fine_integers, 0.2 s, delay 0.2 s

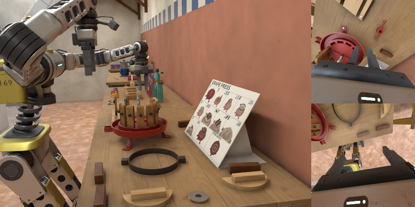R 260 -270 372, 0 0 -100, 0 -100 0, 110. L 470 246 222, 2 -6 -100, 93 36 0, 26. Base. Camera 349 -1135 445, 13 97 -22, 99 -14 -3
26039,-27007,37221,-31403,37,26,11000,46968,24619,22241,17434,25531,-508,2612,0,0,0

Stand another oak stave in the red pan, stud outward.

26025,-27005,37222,-31413,37,18,11000,44006,36235,20260,19374,24360,-347,2612,-5,-1,-2
